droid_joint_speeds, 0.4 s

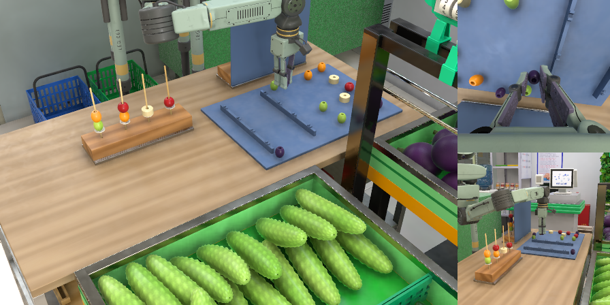R joints 15 109 -82 110 -70 91 70, 559 307 78, 0 0 -100, 45 -90 0, 21. Torso joints 588. Base. Camera 1928 -241 934, -76 21 -61, 27 96 -1

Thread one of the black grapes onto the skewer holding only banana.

[0.61, 0.06, 0.47, 0.15, 0.26, 0.31, -0.29, 0.84, 0.002, 0.000, 0.000, 0.000]
